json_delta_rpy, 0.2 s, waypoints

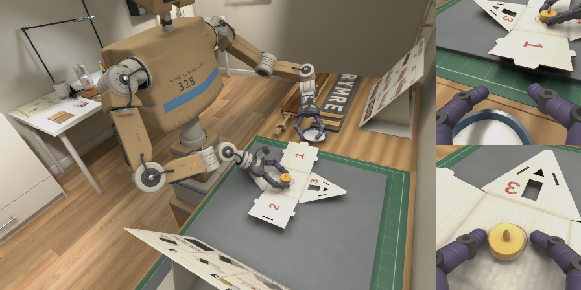R 484 -86 870, 78 32 -53, 38 -93 0, 46, tips 0 -32 146, 0 31 147. L 499 164 888, 30 -82 -49, -94 -35 0, 42, tips 0 29 147, 0 -29 147. Base. Camera 677 -685 1529, -49 62 -61, 84 52 -14

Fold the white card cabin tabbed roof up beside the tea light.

{"right": {"position": {"x": -3.4, "y": 0.4, "z": 1.0}, "rotation": {"roll": 0.0, "pitch": -0.1, "yaw": 0.1}, "grip": 0.28, "thumb": {"thumb_x": 0.0, "thumb_y": 6.8, "thumb_z": -0.1}, "index": {"index_x": 0.0, "index_y": -6.8, "index_z": -1.5}}, "left": {"position": {"x": 0.3, "y": -2.0, "z": -2.2}, "grip": 0.16, "thumb": {"thumb_x": 0.0, "thumb_y": -11.3, "thumb_z": -0.5}, "index": {"index_x": 0.0, "index_y": 10.7, "index_z": 0.0}}, "base": {"forward": 0.0, "left": -0.1, "turn_left": 0.0}}
